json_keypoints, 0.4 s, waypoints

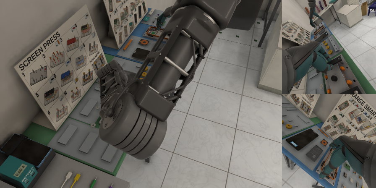R 158 -339 91, 0 0 -100, 100 0 0, 96, tips 15 -12 123, 21 106 124, 4 106 125, -13 107 122. L 257 118 65, 2 -2 -100, 16 99 -2, 5, tips 15 -33 124, 16 -60 126, 7 -46 62, -10 -43 56. Base. Camera 83 781 801, 13 -67 -73, -98 -21 2
{"right": {"points": [158.3, -339.3, 211.0, 99.9, -339.1, 91.1, 215.9, -339.1, 90.8], "thumb": [15.0, -12.1, 123.1], "index": [21.1, 105.7, 124.2], "middle": [4.0, 106.4, 125.3], "ring": [-12.5, 106.7, 121.6]}, "left": {"points": [255.1, 121.4, 185.3, 259.2, 130.8, 65.0, 255.2, 106.0, 65.6], "thumb": [15.3, -32.7, 123.9], "index": [15.7, -60.0, 125.6], "middle": [6.6, -45.5, 62.4], "ring": [-10.0, -42.9, 55.8]}, "base": [0.0, 0.0, 0.000]}

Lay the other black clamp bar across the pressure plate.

{"right": {"points": [158.2, -339.5, 211.0, 99.9, -339.2, 91.2, 215.9, -339.3, 90.8], "thumb": [14.9, -12.0, 123.1], "index": [21.1, 105.6, 124.3], "ring": [-12.6, 106.7, 121.6]}, "left": {"points": [254.9, 122.5, 171.7, 258.6, 129.4, 51.6, 255.4, 109.7, 52.0], "thumb": [17.2, -49.6, 118.3], "index": [17.9, -43.8, 119.9], "middle": [6.6, -45.5, 62.3], "ring": [-10.0, -42.5, 56.0]}, "base": [0.0, -0.2, 0.000]}
